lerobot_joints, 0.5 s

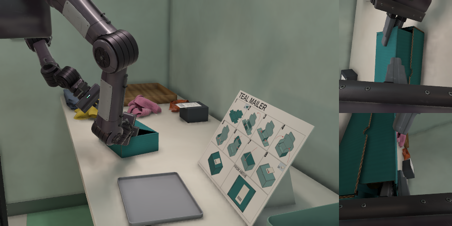R joints 31 46 -111 81 49 16 -21, 400 -105 105, 64 74 -22, 32 1 95, 7. L joints 34 32 -108 109 34 -50 -25, 341 -47 143, 60 -41 -69, -73 7 -68, 0. Torso joints 924. Base. Camera -249 -1268 535, 56 78 -27, 82 -58 1
{"right_j1.pos": 30.5, "right_j2.pos": 46.5, "right_j3.pos": -110.9, "right_j4.pos": 81.0, "right_j5.pos": 48.9, "right_j6.pos": 16.5, "right_j7.pos": -21.2, "right_grip.pos": 6, "left_j1.pos": 33.9, "left_j2.pos": 32.2, "left_j3.pos": -108.0, "left_j4.pos": 109.2, "left_j5.pos": 34.5, "left_j6.pos": -50.1, "left_j7.pos": -24.7, "left_grip.pos": 0, "t1.pos": 924.2, "forward.pos": 0.0, "left.pos": 0.0, "turn_left.pos": 0.0}

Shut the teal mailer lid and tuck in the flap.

{"right_j1.pos": 30.1, "right_j2.pos": 46.2, "right_j3.pos": -110.9, "right_j4.pos": 80.5, "right_j5.pos": 49.2, "right_j6.pos": 16.7, "right_j7.pos": -21.1, "right_grip.pos": 26, "left_j1.pos": 33.5, "left_j2.pos": 36.3, "left_j3.pos": -92.0, "left_j4.pos": 107.9, "left_j5.pos": 3.7, "left_j6.pos": -48.3, "left_j7.pos": -7.2, "left_grip.pos": 0, "t1.pos": 924.0, "forward.pos": -0.1, "left.pos": -0.1, "turn_left.pos": 0.0}
